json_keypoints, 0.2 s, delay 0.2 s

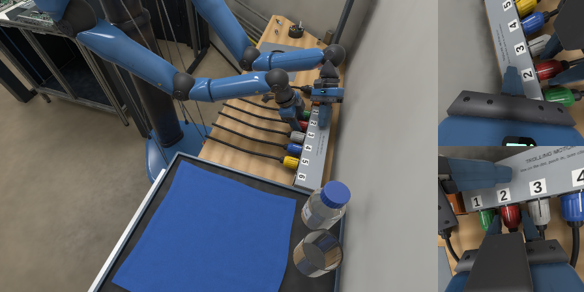R 622 234 43, 35 35 -87, 44 -88 -18, 45. L 694 265 74, 43 -49 -76, -88 -2 -48, 0. Base. Camera 887 -351 716, -47 35 -81, 66 75 -6
{"right": {"points": [580.5, 191.6, 147.6, 607.7, 262.0, 48.9, 636.5, 205.0, 37.5]}, "left": {"points": [642.6, 324.0, 165.0, 685.1, 265.0, 68.9, 702.6, 265.5, 78.5]}, "base": [0.0, 0.0, 0.000]}

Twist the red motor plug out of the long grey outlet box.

{"right": {"points": [589.1, 198.7, 129.7, 616.1, 269.1, 30.8, 644.9, 212.0, 19.4]}, "left": {"points": [645.8, 323.5, 147.6, 684.9, 265.0, 49.8, 703.8, 265.5, 59.4]}, "base": [0.0, 0.1, 0.000]}
